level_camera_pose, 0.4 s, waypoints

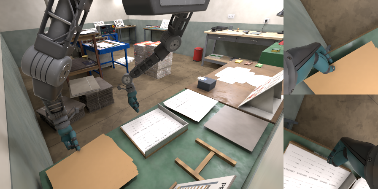R -53 592 779, 49 56 -66, -25 82 51, 0, tips 15 40 124, 17 51 126, 6 44 68, -10 41 60. L -353 609 492, 57 56 -59, 44 -82 -35, 5, tips 15 -33 124, 16 -61 125, 6 -44 74, -10 -40 66. Base. Camera 1465, -2 51 86, 100 4 0
R487648445549556434475582551000t500500500i500500500m500500500r500500500 L412652373557556441544418465005t500500500i500500500m500500500r500500500 B500500500

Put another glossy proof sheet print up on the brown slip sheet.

R494648452550557434474582551006t500491500i498512500m500500506r500499506 L412652372559556442545418466000t500493500i501507500r500500499
